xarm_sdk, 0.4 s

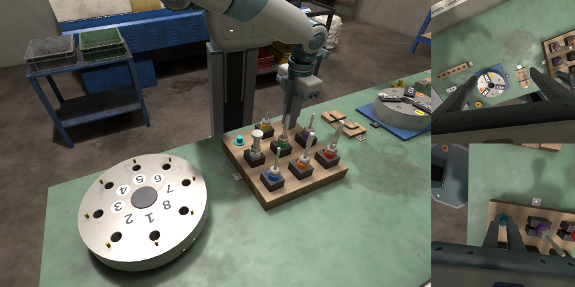R 487 34 18, 0 0 -100, 97 23 0, 16. L 638 349 314, 0 0 -100, 0 -100 0, 128. Camera 1037 -289 481, -73 12 -67, 19 98 -3
right.set_servo_cartesian([487.0, 33.5, 17.5, -179.9, 0.2, 103.2])
right.set_gripper_position(109)
left.set_servo_cartesian([638.1, 348.8, 314.5, -180.0, 0.1, 0.0])
left.set_gripper_position(850)

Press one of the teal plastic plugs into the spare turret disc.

right.set_servo_cartesian([496.0, 15.1, 92.1, -180.0, 0.1, 103.2])
right.set_gripper_position(7)
left.set_servo_cartesian([638.0, 348.7, 314.5, -179.9, 0.0, 0.0])
